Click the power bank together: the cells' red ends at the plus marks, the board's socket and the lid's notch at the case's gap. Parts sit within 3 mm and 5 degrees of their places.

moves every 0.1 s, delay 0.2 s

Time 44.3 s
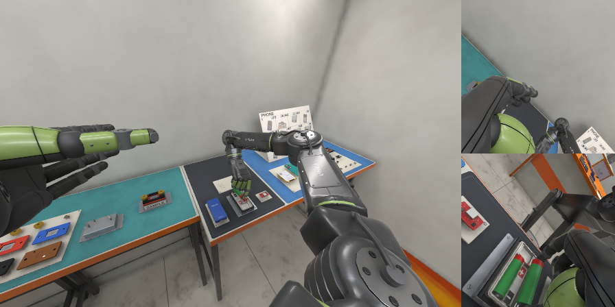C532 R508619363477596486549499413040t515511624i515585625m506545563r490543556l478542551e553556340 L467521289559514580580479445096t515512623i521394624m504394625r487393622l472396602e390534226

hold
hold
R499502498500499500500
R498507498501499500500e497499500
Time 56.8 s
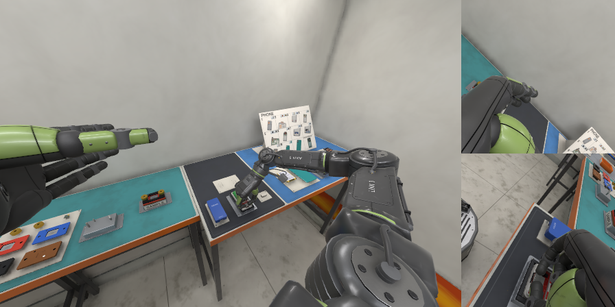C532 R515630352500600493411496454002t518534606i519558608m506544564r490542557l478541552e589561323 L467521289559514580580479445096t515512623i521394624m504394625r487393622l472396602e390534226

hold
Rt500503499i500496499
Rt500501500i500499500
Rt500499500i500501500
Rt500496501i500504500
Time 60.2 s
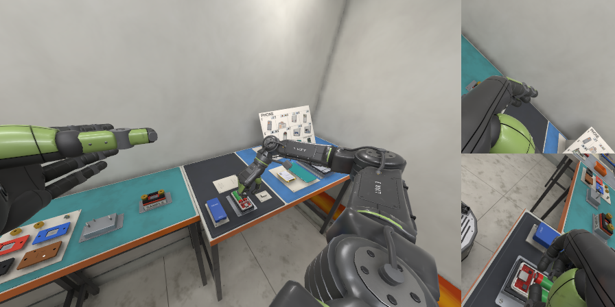C532 R518618356500600493411496454008t518531607i518564609m506543574r490540566l478539560e590560322 L467521289559514580580479445096t515512623i521394624m504394625r487393622l472396602e390534226

hold
Rt500497504i499504506
Rt500486514i497517515
Rt499470517i497532516
Rt499463512i499536509
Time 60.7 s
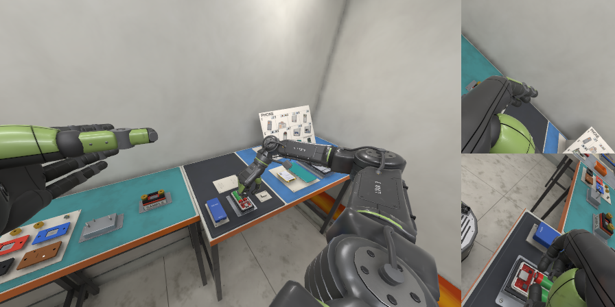C532 R518619355500600492411496454009t518530607i518564609m506543574r490540566l478539560e590560322 L467521289559514580580479445096t515512623i521394624m504394625r487393622l472396602e390534226

Rt499470503
Rt498484499i501511498
hold
hold
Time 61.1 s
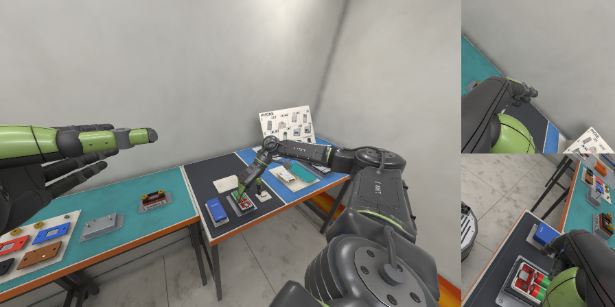C532 R518619355500600492411496454065t517494624i515603624m506543574r490540566l478539560e590560322 L467521289559514580580479445096t515512623i521394624m504394625r487393622l472396602e390534226

hold
R496492498502500501500t500505501i500495501
R489486496504500502500t500511501i500488501
R477486492509501504500t500515501i500488501
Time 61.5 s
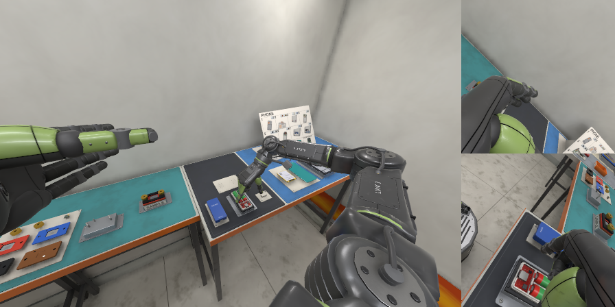C532 R518618355500600493411496454070t515488623i515604624m506543574r490540566l478539560e590560322 L467521289559514580580479445096t515512623i521394624m504394625r487393622l472396602e390534226

R465489489514501506500t500513500i500493499
R457495486517501507500t500510500i500493499
R453501485517501507500t500513500i500488500m500500499r500500499l501501499
R456506486516500507500t500503500i500497500m499500500r500500501l501500500
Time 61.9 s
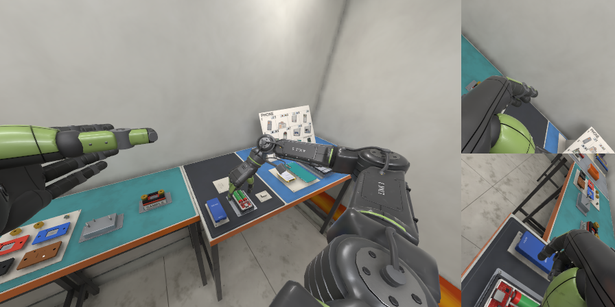C532 R506614353493599509411498455048t515504624i515590626m506543574r490540566l478539560e591560321 L467521289559514580580479445096t515512623i521394624m504394625r487393622l472396602e389534226

R463508488515500507500t500515499i500487499m500500499r500500499l500500499
R475510491512501506500t500497500i500503500m500500501r500500501l500500501
R486509494509501505500e498499503
R494505496505500503500e500498501
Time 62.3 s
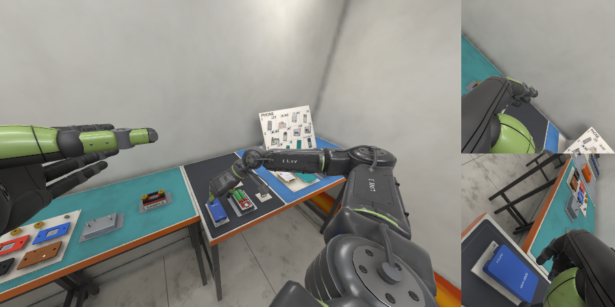C532 R488617349484594531410500455031t515515624i515579625m506543574r490540565l479539559e587560324 L467521289559514580580479445096t515512623i521394624m504394625r487393622l472396602e390534226

hold
Rl500500499
Rm500500499
R500500499
